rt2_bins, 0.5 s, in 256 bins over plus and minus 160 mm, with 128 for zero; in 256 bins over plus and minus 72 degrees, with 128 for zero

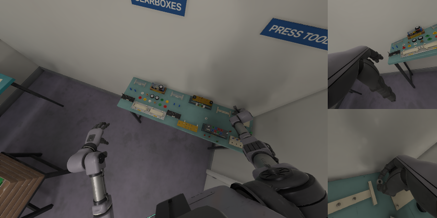R 299 -707 14, 20 6 -98, 11 -99 -4, 3, tips 14 34 124, 22 60 125, 5 44 69, -11 40 61, -27 38 56. L 436 275 231, 21 -9 -97, -94 24 -23, 96, tips 15 12 123, 26 -105 124, 5 -106 125, -16 -106 122, -40 -102 103. Base. Camera 213 -20 933, 34 -13 -93, -35 -94 0

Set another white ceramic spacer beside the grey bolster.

0 126 139 144 128 128 132 255 129 127 128 128 128 129 128 128 125 128 129 126 128 129 125 128 128 128 128 128 128 0 128 128 128 128 128 128 128 128 128 128 128 128 128 128 128 128 128 128
